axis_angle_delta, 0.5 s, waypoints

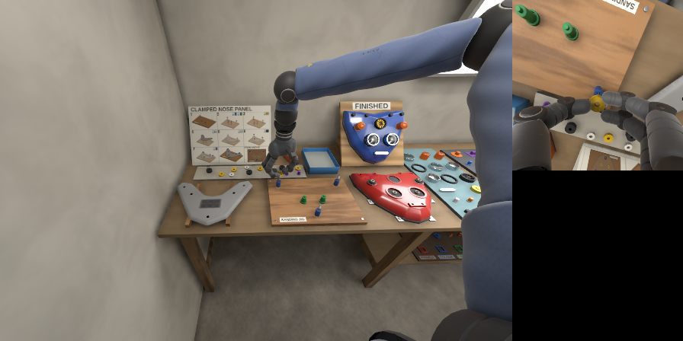R 711 -220 91, 0 0 -100, -13 99 0, 15, tips 0 -21 159, 15 15 161, -15 16 160. Base. Camera 140 -20 600, 76 -13 -64, -17 -99 0

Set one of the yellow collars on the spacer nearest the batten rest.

position: 0.0 0.0 -0.4; rotation: 0.08 0.47 0.88 0.5; gripper: 0.1; thumb: 0.0 0.5 -0.2; index: 0.0 -0.5 -0.2; middle: 0.0 -0.5 -0.2
base: 0.0 0.0 0.0
